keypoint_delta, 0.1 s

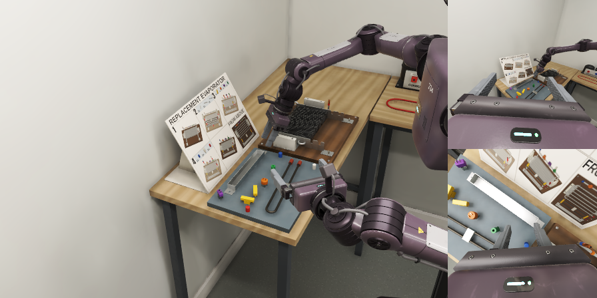R 117 936 1442, -40 91 -8, -19 0 98, 48. L 143 642 856, -29 7 95, 96 2 29, 110. Base. Camera 1045, -3 56 83, 100 5 0

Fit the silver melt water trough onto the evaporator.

R483501492513499488494499483 L500500500500500500500499500 B500500500
